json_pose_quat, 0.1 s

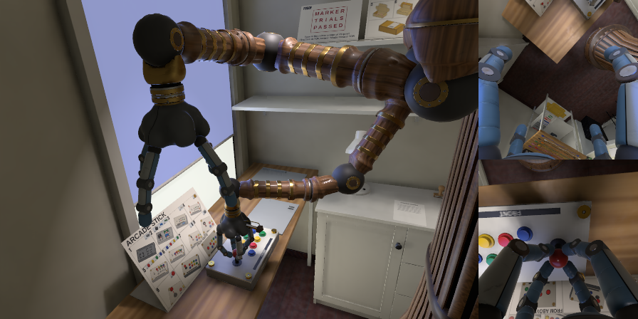R 636 135 956, 0 0 -100, 72 69 0, 28, tips 0 -23 178, 24 -1 179, 0 25 178, -24 0 178. L 526 488 1449, 0 0 -100, 0 -100 0, 195, tips 0 110 179, 110 0 179, 0 -110 179, -110 0 179. Base. Camera 173 873 1722, 45 -80 -39, -88 -46 -7
{"right": {"position": [0.636, 0.135, 0.956], "rotation": [0.001, -0.393, -0.920, -0.002], "gripper": 0.028, "thumb": [0.000, -0.023, 0.178], "index": [0.024, -0.001, 0.179], "middle": [0.000, 0.025, 0.178], "ring": [-0.024, 0.000, 0.178]}, "left": {"position": [0.526, 0.488, 1.449], "rotation": [0.000, -1.000, 0.000, 0.001], "gripper": 0.195, "thumb": [0.000, 0.110, 0.179], "index": [0.110, 0.000, 0.179], "middle": [0.000, -0.110, 0.179], "ring": [-0.110, 0.000, 0.179]}, "base": [0.000, 0.000, 0.000]}

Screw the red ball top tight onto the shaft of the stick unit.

{"right": {"position": [0.636, 0.135, 0.957], "rotation": [0.001, -0.586, -0.810, -0.001], "gripper": 0.013, "thumb": [0.000, -0.016, 0.175], "index": [0.012, 0.000, 0.173], "middle": [0.000, 0.014, 0.173], "ring": [-0.013, 0.000, 0.173]}, "left": {"rotation": [0.001, -1.000, 0.000, 0.000]}}
